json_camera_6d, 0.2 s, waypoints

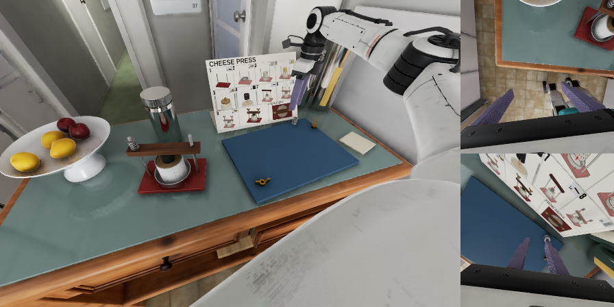R 257 -197 651, 0 70 71, 63 -55 54, 41. L -376 145 175, 0 69 72, 86 -37 36, 128. Base. Head -31 46. Camera 456, 0 -69 -72
{"right": {"position": [0.257, -0.197, 0.651], "rotation": [-0.776, -0.453, 0.439, 0.631, -0.553, 0.544], "gripper": 0.041}, "left": {"position": [-0.376, 0.145, 0.175], "rotation": [-0.517, -0.618, 0.593, 0.856, -0.373, 0.358], "gripper": 0.128}, "base": [0.000, 0.000, 0.000], "head": [-0.542, 0.804]}

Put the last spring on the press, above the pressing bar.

{"right": {"position": [0.281, -0.188, 0.685], "rotation": [-0.753, -0.474, 0.456, 0.658, -0.544, 0.521], "gripper": 0.041}, "left": {"position": [-0.376, 0.145, 0.175], "rotation": [-0.517, -0.617, 0.594, 0.856, -0.372, 0.358], "gripper": 0.128}, "base": [0.000, 0.000, 0.000], "head": [-0.541, 0.804]}
